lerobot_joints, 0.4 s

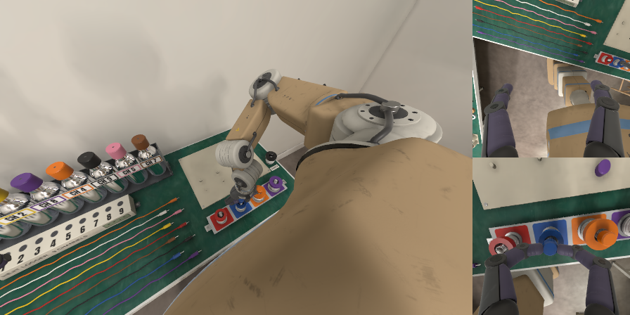R joints 77 36 -119 134 -74 -39 -55, 224 -272 73, 11 -6 -99, -47 -88 0, 18, tips 0 -19 130, 0 15 131. L joints 142 25 -98 114 -84 48 -91, 294 183 448, 0 0 -100, 0 -100 0, 126, tips 0 75 146, 0 -74 147. Torso joints 555. Base. Head -49 51. Camera 67 -59 664, 41 -48 -77, -76 -65 0
{"right_j1.pos": 77.1, "right_j2.pos": 36.2, "right_j3.pos": -119.1, "right_j4.pos": 133.8, "right_j5.pos": -74.2, "right_j6.pos": -39.1, "right_j7.pos": -54.8, "right_grip.pos": 14, "right_thumb_x.pos": 0.0, "right_thumb_y.pos": -19.1, "right_thumb_z.pos": 129.6, "right_index_x.pos": 0.0, "right_index_y.pos": 15.2, "right_index_z.pos": 130.5, "left_j1.pos": 141.6, "left_j2.pos": 25.1, "left_j3.pos": -97.8, "left_j4.pos": 114.3, "left_j5.pos": -84.0, "left_j6.pos": 47.7, "left_j7.pos": -91.4, "left_grip.pos": 100, "left_thumb_x.pos": 0.0, "left_thumb_y.pos": 74.6, "left_thumb_z.pos": 146.0, "left_index_x.pos": 0.0, "left_index_y.pos": -74.0, "left_index_z.pos": 146.6, "t1.pos": 555.5, "forward.pos": 0.0, "left.pos": 0.0, "turn_left.pos": 0.0, "pan.pos": -49.3, "tilt.pos": 50.6}

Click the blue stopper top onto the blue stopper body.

{"right_j1.pos": 77.2, "right_j2.pos": 35.9, "right_j3.pos": -120.3, "right_j4.pos": 133.5, "right_j5.pos": -73.0, "right_j6.pos": -39.7, "right_j7.pos": -55.2, "right_grip.pos": 3, "right_thumb_x.pos": 0.0, "right_thumb_y.pos": -2.1, "right_thumb_z.pos": 118.6, "right_index_x.pos": 0.0, "right_index_y.pos": -10.8, "right_index_z.pos": 111.5, "left_j1.pos": 141.4, "left_j2.pos": 25.2, "left_j3.pos": -97.8, "left_j4.pos": 114.6, "left_j5.pos": -83.9, "left_j6.pos": 47.5, "left_j7.pos": -91.2, "left_grip.pos": 100, "left_thumb_x.pos": 0.0, "left_thumb_y.pos": 74.6, "left_thumb_z.pos": 146.0, "left_index_x.pos": 0.0, "left_index_y.pos": -74.0, "left_index_z.pos": 146.6, "t1.pos": 556.9, "forward.pos": 0.0, "left.pos": 0.0, "turn_left.pos": 0.0, "pan.pos": -49.3, "tilt.pos": 50.6}
